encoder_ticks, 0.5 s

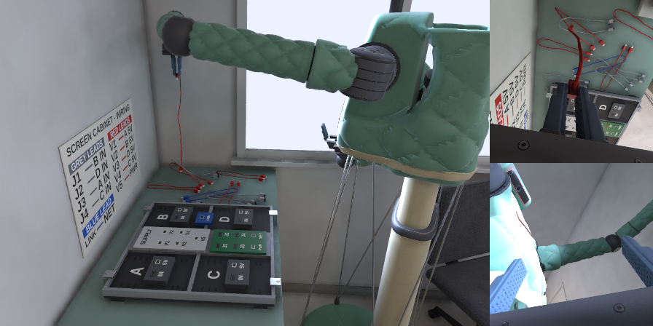R joints -45 28 -11 131 -9 77 58, 245 -190 1178, 20 47 86, 98 -15 -14, 110. L joints 100 20 -95 74 98 -97 -14, 913 37 1383, -4 10 -99, -92 -39 0, 11. Torso joints 937. Base. Camera -108 1272 1664, 44 -80 -41, -88 -48 1
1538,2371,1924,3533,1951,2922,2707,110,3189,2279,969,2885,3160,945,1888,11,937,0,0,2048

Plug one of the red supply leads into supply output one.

1538,2372,1925,3533,1951,2923,2707,110,3189,2279,969,2886,3161,945,1889,0,937,0,0,2048
